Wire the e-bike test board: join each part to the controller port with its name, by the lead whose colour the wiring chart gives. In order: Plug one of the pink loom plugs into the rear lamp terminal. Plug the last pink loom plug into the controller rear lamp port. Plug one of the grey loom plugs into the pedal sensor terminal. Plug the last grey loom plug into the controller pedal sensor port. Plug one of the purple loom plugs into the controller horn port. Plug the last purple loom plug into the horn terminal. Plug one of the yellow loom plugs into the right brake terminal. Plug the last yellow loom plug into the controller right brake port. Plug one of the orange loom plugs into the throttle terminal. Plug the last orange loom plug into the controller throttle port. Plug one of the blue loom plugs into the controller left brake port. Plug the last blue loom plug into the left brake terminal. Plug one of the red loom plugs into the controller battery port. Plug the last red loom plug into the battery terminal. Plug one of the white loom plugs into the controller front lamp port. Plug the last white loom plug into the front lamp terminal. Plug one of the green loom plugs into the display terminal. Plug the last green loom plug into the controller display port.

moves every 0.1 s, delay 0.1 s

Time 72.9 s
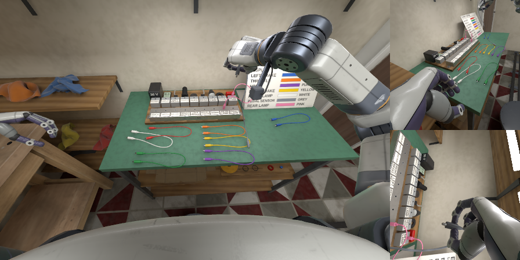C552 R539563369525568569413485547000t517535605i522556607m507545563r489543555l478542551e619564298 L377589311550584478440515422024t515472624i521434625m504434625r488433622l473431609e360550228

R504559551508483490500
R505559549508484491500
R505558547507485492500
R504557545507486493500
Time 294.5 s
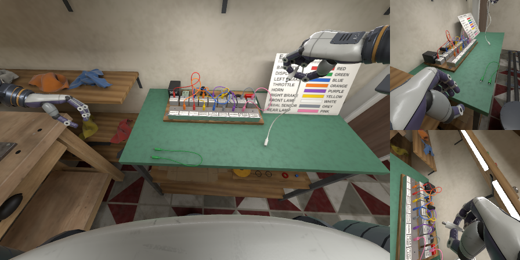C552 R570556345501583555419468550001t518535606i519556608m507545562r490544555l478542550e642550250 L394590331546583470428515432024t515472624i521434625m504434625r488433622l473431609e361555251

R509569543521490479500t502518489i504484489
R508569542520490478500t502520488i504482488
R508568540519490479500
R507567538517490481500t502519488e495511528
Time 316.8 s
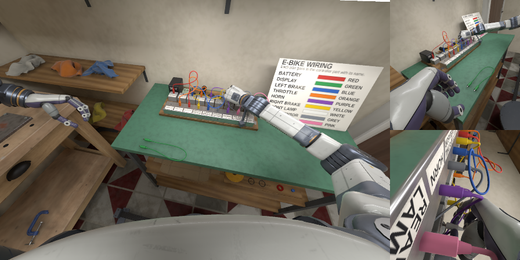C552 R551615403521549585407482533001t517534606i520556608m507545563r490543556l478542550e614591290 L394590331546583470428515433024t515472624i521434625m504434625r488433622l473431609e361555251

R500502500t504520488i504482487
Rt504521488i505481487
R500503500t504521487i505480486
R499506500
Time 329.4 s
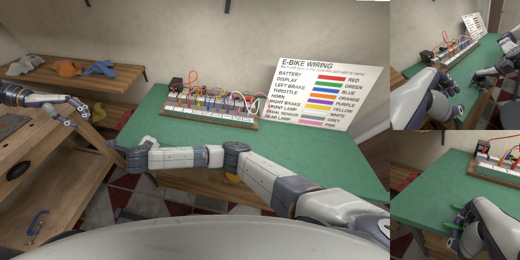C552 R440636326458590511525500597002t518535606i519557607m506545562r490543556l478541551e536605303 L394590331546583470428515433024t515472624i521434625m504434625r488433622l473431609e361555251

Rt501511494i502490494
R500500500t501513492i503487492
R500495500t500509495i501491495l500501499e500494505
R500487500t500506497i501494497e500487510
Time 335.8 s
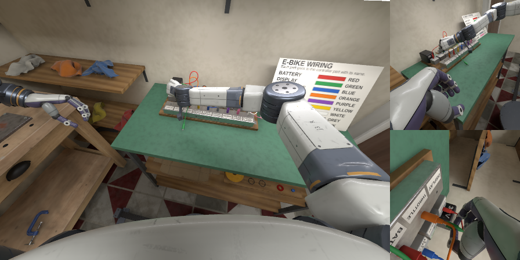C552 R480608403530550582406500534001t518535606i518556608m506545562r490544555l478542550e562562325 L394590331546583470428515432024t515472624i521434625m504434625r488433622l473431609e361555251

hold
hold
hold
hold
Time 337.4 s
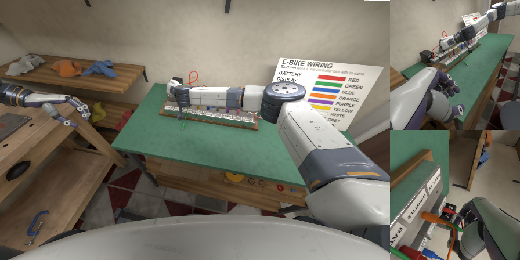C552 R480608403530550582406500534001t518535606i518556608m506545562r490544555l478542550e562562325 L394590331546583470428515432024t515472624i521434625m504434625r488433622l473431609e361555251

hold
hold
R501500504
R502500508
R503501513
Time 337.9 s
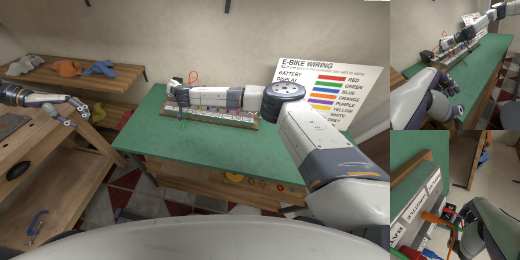C552 R480608404530550582406500534001t518535606i518556608m506545562r490544555l478542550e562562325 L394590331546583470428515433024t515472624i521434625m504434625r488433622l473431609e361555251

R503501516
R504502518
R504503519
R505505518
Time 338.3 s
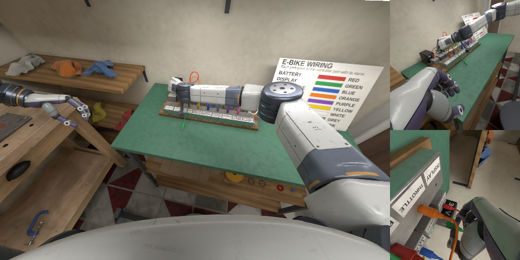C552 R481609410530550582406500534001t518535606i519556608m506545562r490544555l478542550e560563325 L394590331546583469428515433024t515472624i521434625m504434625r488433622l473431609e361555251

R505506517
R504507514
R503507511
R501507507
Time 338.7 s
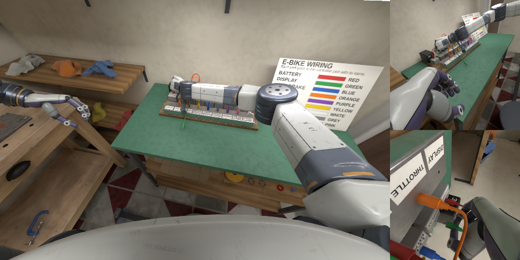C552 R483611416530550582406500534001t518535606i519556608m506545562r490544555l478542550e557565325 L394590331546583469428515433024t515472624i521434625m504434625r488433622l473431609e361555251

R501505504
R501503502
R501501501
hold
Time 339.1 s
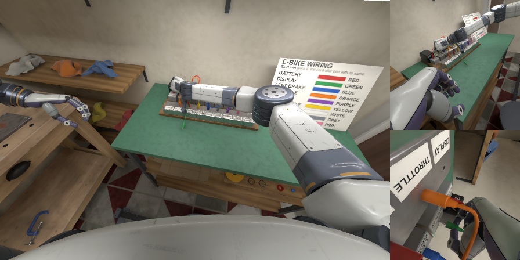C552 R483613417529550582406500534001t518535606i519556608m506545562r490544555l478542550e557566325 L394590331546583470428515433024t515472624i521434625m504434625r488433622l473431609e361555251

hold
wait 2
R501502499502500506500
R502503497504500510500
R503505497503500509500t501511495i502490495
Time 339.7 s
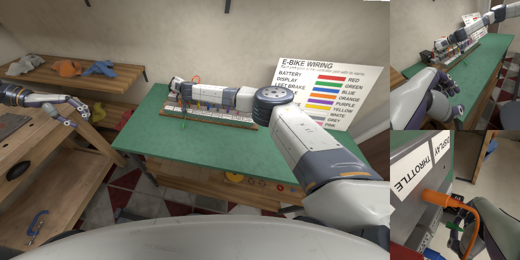C552 R483613417527550582406496534001t518535606i519556608m506545562r490544555l478542550e559569324 L394590331546583470428515432024t515472624i521434625m504434625r488433622l473431609e362555251

R501504499t501510495
R500504500
R499504500
R500504500e499499500
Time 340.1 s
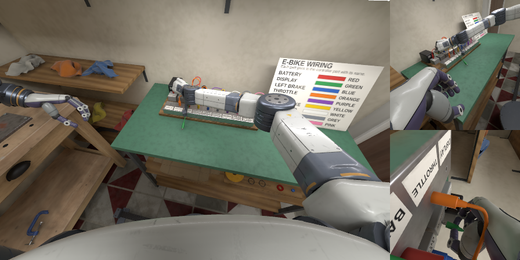C552 R483615417525550583406490534001t518535606i518556608m506545562r490544555l478542550e560571323 L394590331546583470428515432024t515472624i521434625m504434625r488433622l473431609e361555251

R500504500
Ri502489494
Rt502512494i503487493
Rt502514492i503486491
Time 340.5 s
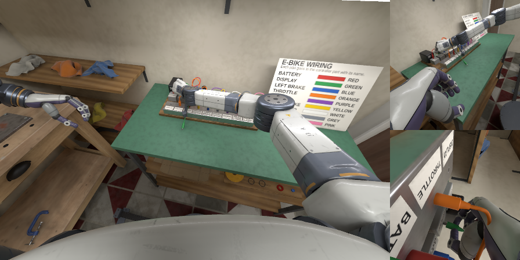C552 R483615417524549583406490534001t517535606i518556608m506545562r490544555l478542550e560571324 L394590331546583470428515433024t515472624i521434625m504434625r488433622l473431609e361555251

Rt503516491i504484490
Rt503518490i504483489
R500504500t503520488i504481487
R499507499
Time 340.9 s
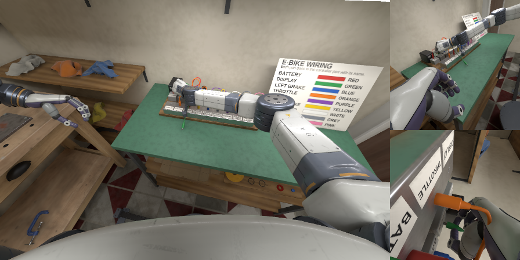C552 R483616417524550583406490534001t517535606i519556608m506545562r490544555l478542550e560571324 L394590331546583470428515433024t515472624i521434625m504434625r488433622l473431609e361555251

R498508498
R498509497i504481486
R498510497
hold
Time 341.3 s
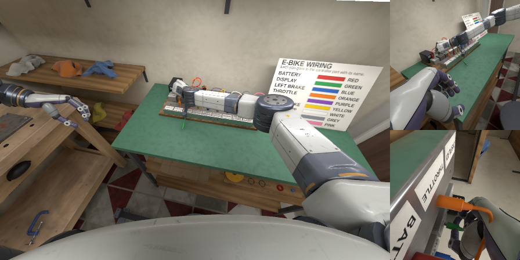C552 R483616417524549583406489534001t516535606i519556608m506545562r490544555l478542550e559572324 L394590331546583470428515433024t515472624i521434625m504434625r488433622l473431609e361556251

R499510497
hold
R499511498
R500511499
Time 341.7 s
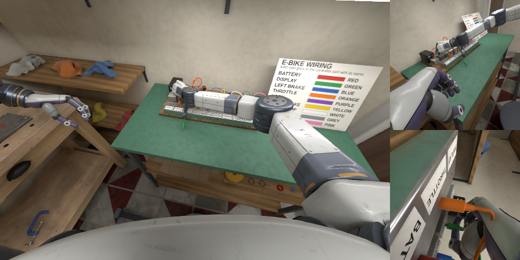C552 R483617416524549584406489534001t515535606i519556608m506545562r490544555l478542550e559573324 L394590331546583470428515433024t515472624i521434625m504434625r488433622l473431609e361556252

hold
R500512499
Rt507520488
R500512499
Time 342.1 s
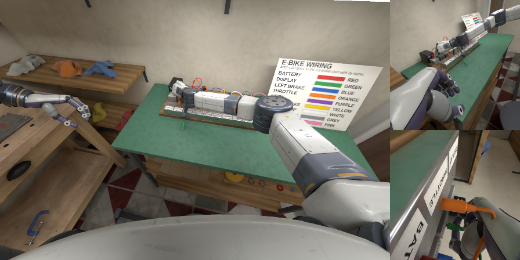C552 R483617416524549584406489534000t514535606i519556608m506545562r490544555l478542550e559573324 L394590331546583470428515433024t515472624i521434625m504434625r488433622l473431609e361556252

hold
R500510499
hold
hold
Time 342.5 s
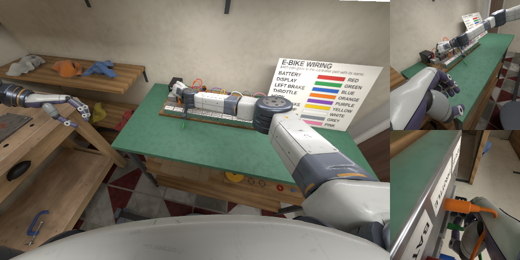C552 R483618416524549584406489533001t515535606i519556608m506545562r490544555l478542550e559573323 L394590331546583470428515433024t515472624i521434625m504434625r488433622l473431609e361556252

hold
R500508499
R500505499
R500503499
R500500499
R500498499
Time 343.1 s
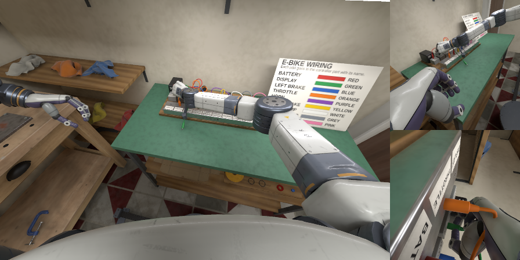C552 R483618416524550583406490534001t515535606i519556608m506545562r490544555l478542550e560573323 L394590331546583470428515432024t515472624i521434625m504434625r488433622l473431609e361555251

R500496499
hold
hold
hold
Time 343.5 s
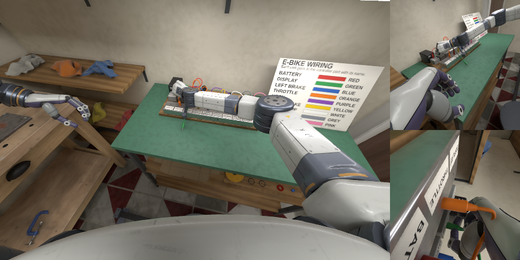C552 R483617415525550583406490534001t517535606i519556608m506545562r490544555l478542550e560572323 L394590331546583469428515432024t515472624i521434625m504434625r488433622l473431609e361555251

R500499499
hold
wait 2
Rt503513493i502487492
Rt500502499i500497499
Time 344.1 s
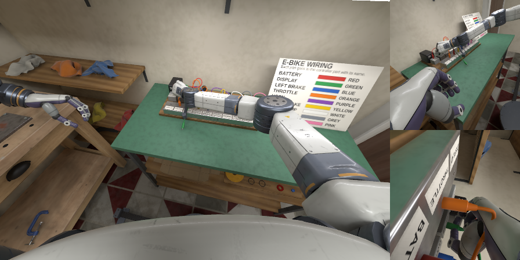C552 R483617416525550583406490534001t517535606i519556608m506545562r490544555l478542550e560573323 L394590331546583469428515432024t515472624i521434625m504434625r488433622l473431609e361555251

Rt500498500i500501500
Rt500496500i499504499
Rt500492500i499509499m500499502r500499501l500499501
Rt499492501i498510499m500499505r501496503l501498503
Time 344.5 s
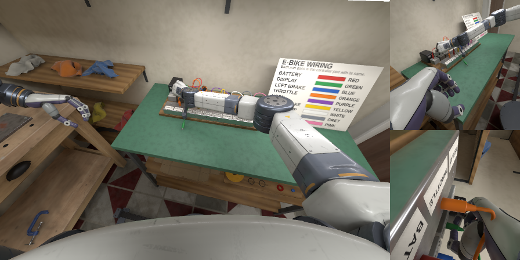C552 R483617416525550583406490534006t517531606i519559608m506545563r490544555l478542550e560572323 L394590331546583470428515432024t515472624i521434625m504434625r488433622l473431609e361555251

Rt500497500i499506500m500500506r500499504l501498506
Rm500500506r500501506l500499503
R499499497i500499500m500500506r500499506l501498503
R496494488m500499505r500499505l501498503
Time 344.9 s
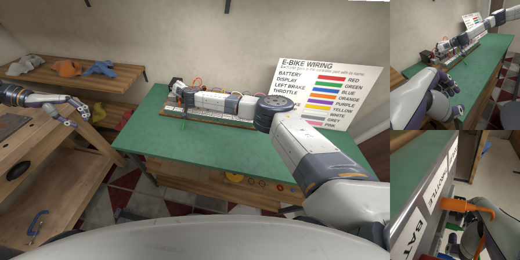C552 R483617416525550583406490534014t517527607i518567608m506544570r490542561l478540555e560572323 L394590331546583469428515432024t515472624i521434625m504434625r488433622l473431609e361555251

R494483480499501500500r500499503
R492467476498502501500r500500502
R492455472495505501500l500500501
R493453464492507502500l500501501e506468505
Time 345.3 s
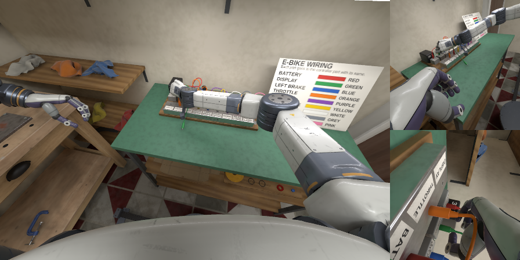C552 R481609408525551582407489535013t517527606i518566608m506543574r490540565l479538558e564567324 L394590331546583469428515432024t515472624i521434625m504434625r488433622l473431609e361555251

R492459453489509503500e503470504
R493471442487510504500l500501501e500478503
R493483434485510504500e500489501
R495493431482509506500e502497500
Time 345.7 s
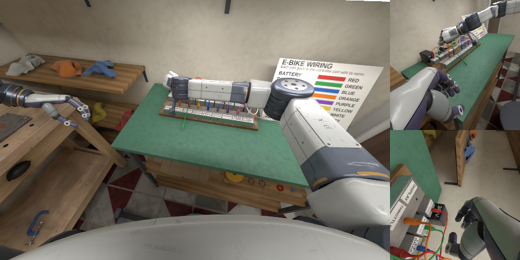C552 R478595389532563571412491547013t517527606i518566608m506543574r490540566l479539559e565558325 L394590331546583469428515432024t515472624i521434625m504434625r488433622l473431609e361555251

R499502436479505508500e506502499
R505513450476498509500
R510523468476491509500
R515533484477485508500
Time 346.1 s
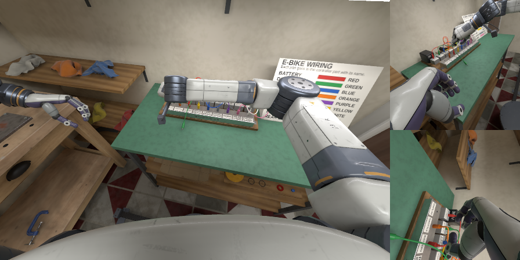C552 R479597366526583550414496551013t517527606i518566608m506543574r490540566l478539560e572561324 L394590331546583470428515432024t515472624i521434625m504434625r488433622l473431609e362555251

R517540495479482507500
R516545501483483506500
R513546502487485505500
R509541501491490503500
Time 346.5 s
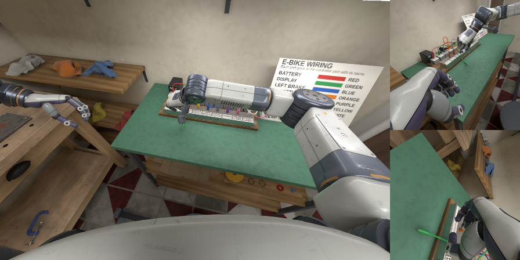C552 R484613362510595531405500531013t517527606i518566608m506543574r490540566l478539560e582570320 L394590331546583470428515432024t515472624i521434625m504434625r488433622l473431609e361555251

R505530500495494502500e504511496
R502516500
hold
hold
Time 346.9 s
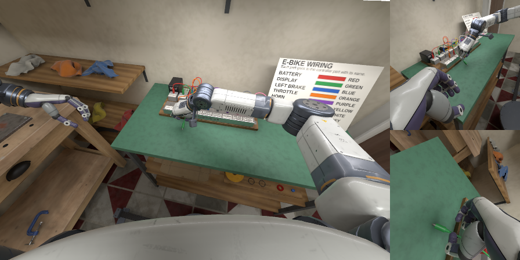C552 R485623362506596526403499524013t517527606i518566608m506543574r490540566l478539560e584572319 L394590331546583470428515432024t515472624i521434625m504434625r488433622l473431609e361555251

R501507501
R501515501499501499500
R501521501
R499521500
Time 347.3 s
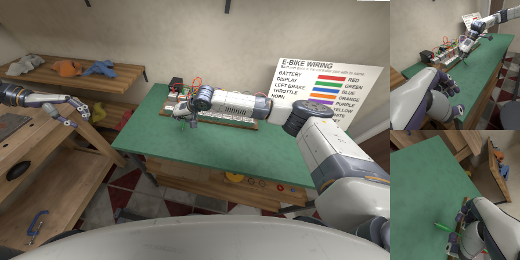C552 R486626363506597525403500524013t517527606i518566608m506543574r490540566l478539560e583575318 L394590331546583470428515432024t515472624i521434625m504434625r488433622l473431609e361555251

R500518500
R500513500
hold
R500502500
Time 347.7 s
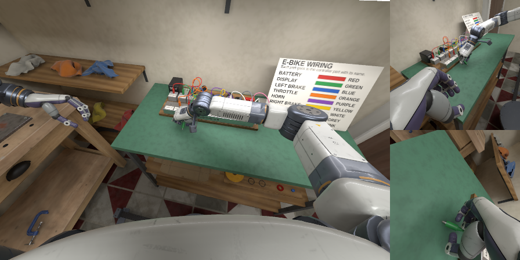C552 R486633363507597525403500525013t517527606i518566608m506543574r490540566l478539560e583577318 L394590331546583470428515433024t515472624i521434625m504434625r488433622l473431609e361555251

hold
hold
Rt500505500i500495500
hold
Ri500495500
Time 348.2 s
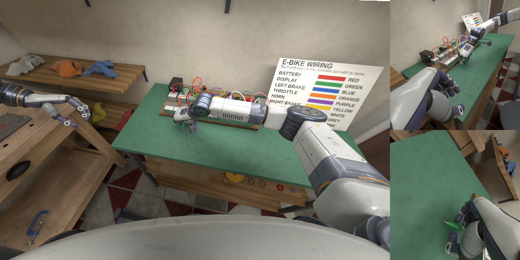C552 R486633363507597525403500524008t517530607i518563608m506543574r490540566l478539560e583577318 L394590331546583470428515433024t515472624i521434625m504434625r488433622l473431609e361555251

Rt500502500i501495500
Ri501495500
Rt500502500i501495500
Ri500499500
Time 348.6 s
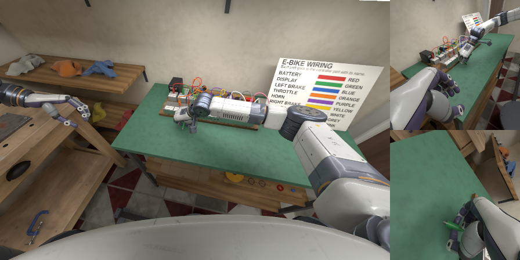C552 R486633363507597525403500524004t517532607i519558608m506543574r490540566l478539560e583577318 L394590331546583470428515433024t515472624i521434625m504434625r488433622l473431609e361555251

Rt501506497i501494496m500500499r500500499l500500499
Rt502513492i503487491m500500497r500500497l501500497
Rt503518489i504482488
Rt502517490m500500497r500500497l501501497
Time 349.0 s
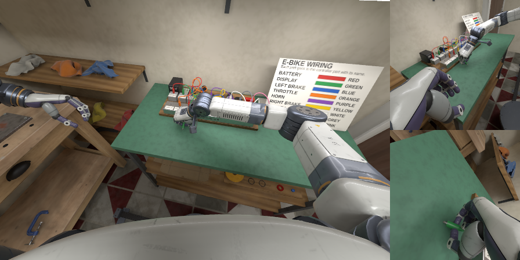C552 R486633363507597525403500525000t518535605i519556607m506544571r490540563l479539557e583577318 L394590331546583469428515432024t515472624i521434625m504434625r488433622l473431609e361555251

Rt502518490i504482489m500500497r500500497
Rm500500497l500500498
Rm500500497r500500497l500500498
hold
R500499500m500500497r500501497l500501498
